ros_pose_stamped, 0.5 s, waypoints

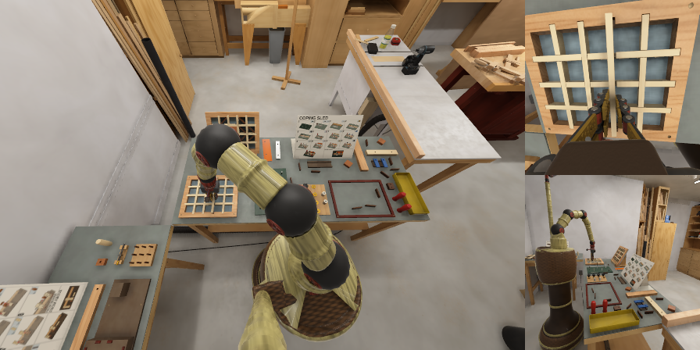R 502 378 907, 3 12 -99, -19 -97 -13, 11. Base. Camera 44 183 1887, 48 -11 -87, -22 -98 0
pose: {position: {x: 0.5018, y: 0.3784, z: 0.9067}, orientation: {x: -0.993, y: 0.097, z: -0.007, w: 0.062}}
gripper: {position: 0.0113}
base: {forward: 0.0000, left: 0.0000, turn_left: 0.000}

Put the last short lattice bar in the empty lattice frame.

pose: {position: {x: 0.5009, y: 0.3761, z: 0.8984}, orientation: {x: -0.993, y: 0.098, z: -0.008, w: 0.062}}
gripper: {position: 0.0000}
base: {forward: -0.0001, left: 0.0000, turn_left: 0.000}
